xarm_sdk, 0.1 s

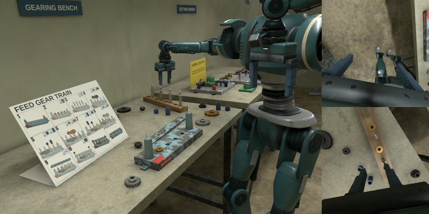R 224 -590 163, 1 -12 -99, -100 -8 0, 46. L 324 261 307, 0 0 -100, 0 -100 0, 110. Base. Camera 892 765 492, -40 -86 -30, -90 44 -6
right.set_servo_cartesian([224.1, -589.6, 163.4, 179.9, -6.7, -85.1])
right.set_gripper_position(354)
left.set_servo_cartesian([324.4, 261.3, 307.0, 179.9, 0.0, 0.0])
left.set_gripper_position(850)
base.move(0.0, 0.0, 0.0)

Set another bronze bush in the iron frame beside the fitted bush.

right.set_servo_cartesian([206.7, -620.2, 141.4, 179.9, -7.2, -88.1])
left.set_servo_cartesian([324.3, 261.2, 307.1, 180.0, 0.0, 0.0])
base.move(0.2, 0.1, 0.0)
